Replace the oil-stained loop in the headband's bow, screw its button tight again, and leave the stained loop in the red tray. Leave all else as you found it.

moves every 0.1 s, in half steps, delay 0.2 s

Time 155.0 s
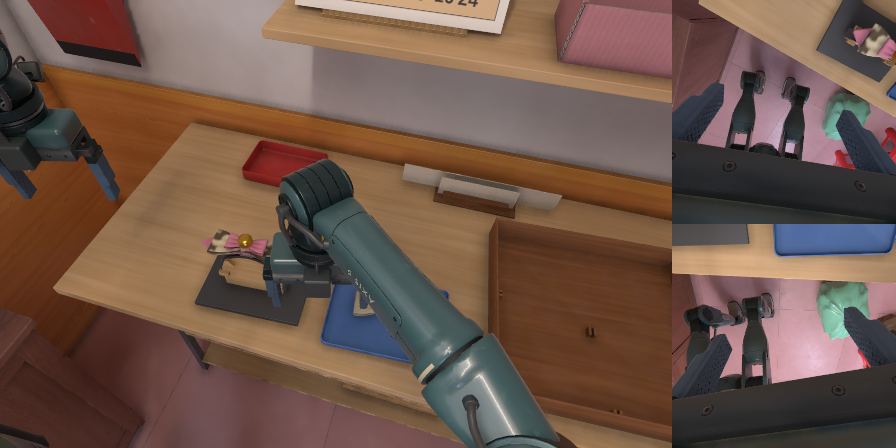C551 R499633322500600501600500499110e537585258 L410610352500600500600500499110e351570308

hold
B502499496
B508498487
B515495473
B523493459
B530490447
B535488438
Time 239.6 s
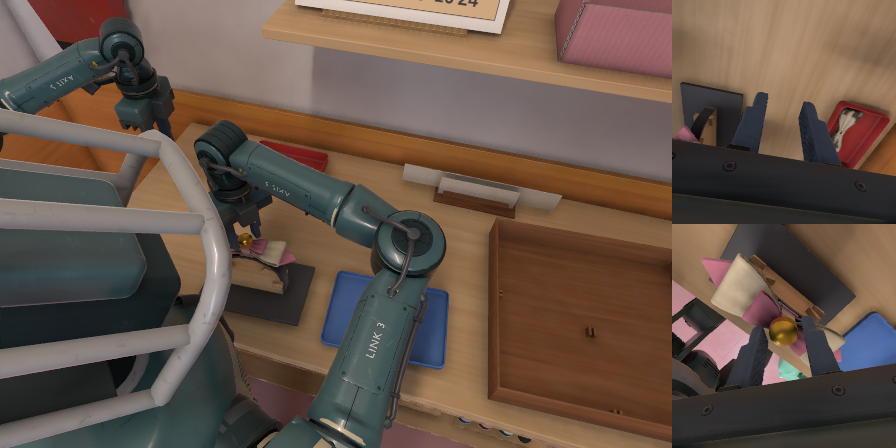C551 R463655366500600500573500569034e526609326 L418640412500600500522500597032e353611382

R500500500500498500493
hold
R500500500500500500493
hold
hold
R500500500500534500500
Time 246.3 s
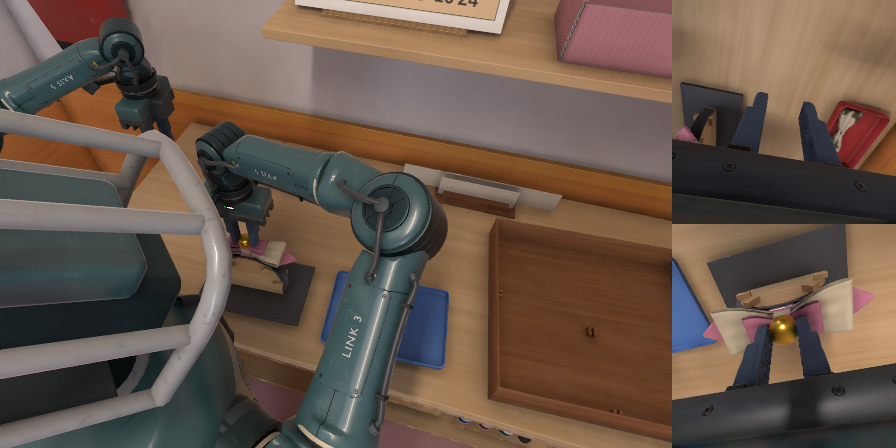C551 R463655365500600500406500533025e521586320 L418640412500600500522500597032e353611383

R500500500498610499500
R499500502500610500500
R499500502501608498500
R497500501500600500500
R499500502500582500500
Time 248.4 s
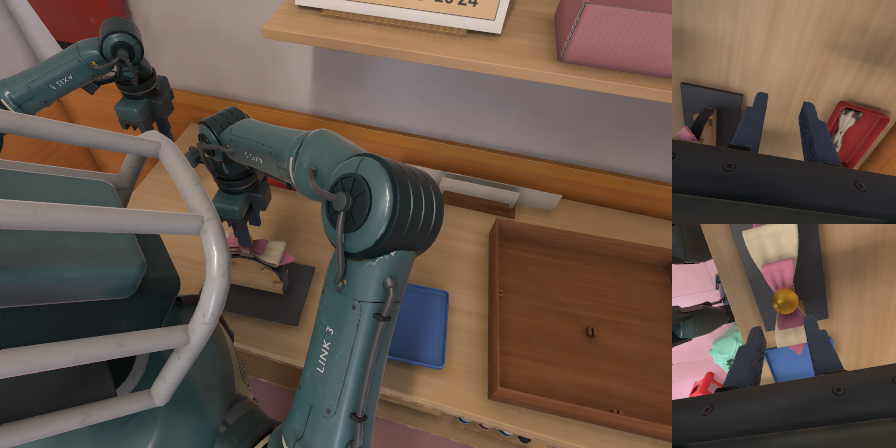C551 R468646362500600500523500597038e515568308 L418640413500600500522500597032e353611382

R577474444
R576474446
R571476449
R558480457
R543486469
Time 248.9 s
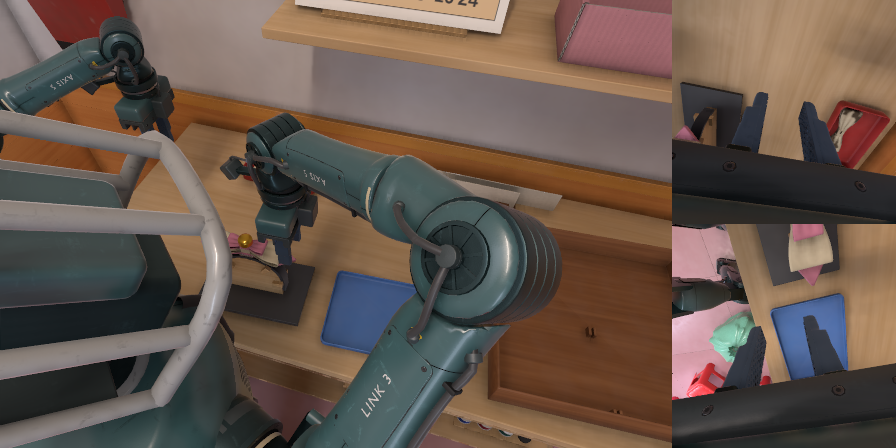C551 R488638347500600500523500597038e532563290 L418640412500600500522500597032e353611382

R523494483
R508498494
hold
hold
hold
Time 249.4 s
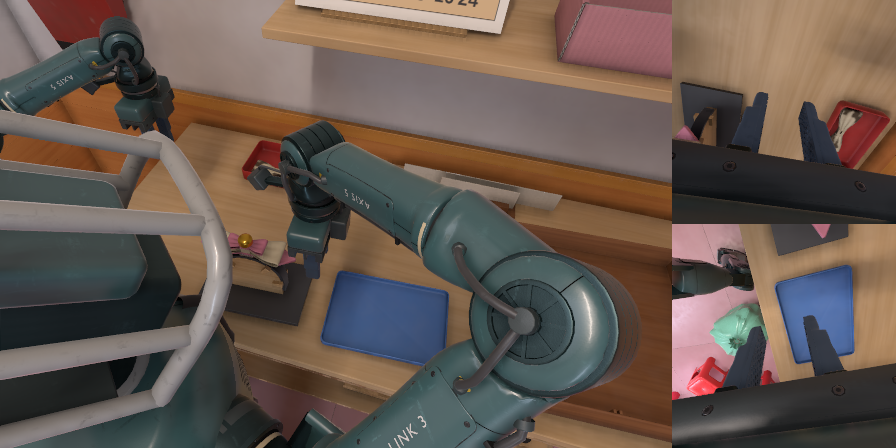C551 R497635340500600500523500597038e539564280 L418640412500600500522500598032e353611382

hold
hold
hold
hold
hold
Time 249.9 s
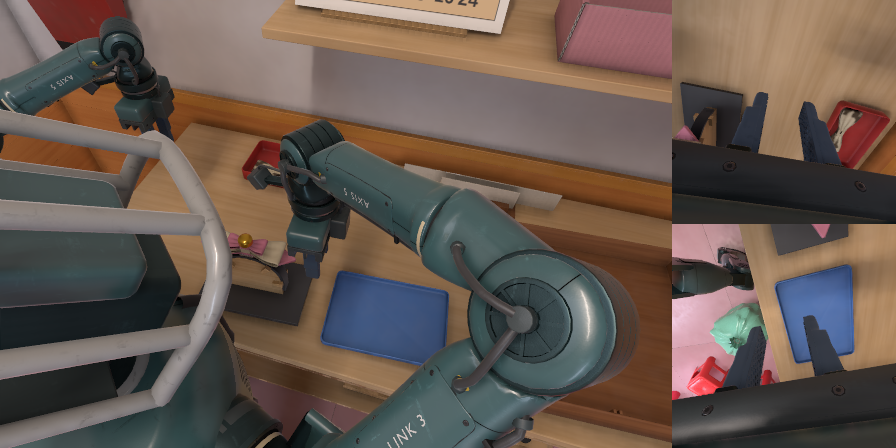C551 R497635340500600500523500597038e539564280 L418640412500600500522500597032e353611382

hold
hold
hold
hold
hold
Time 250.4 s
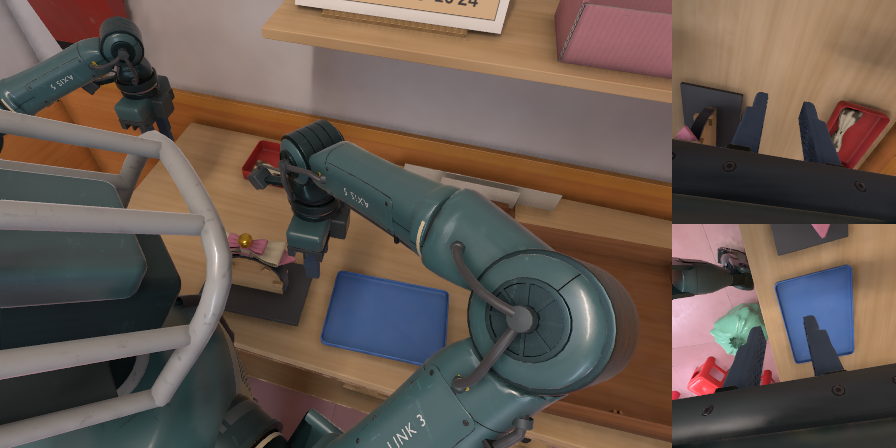C551 R497635340500600500523500597038e539564280 L418640412500600500522500597032e353611382

done
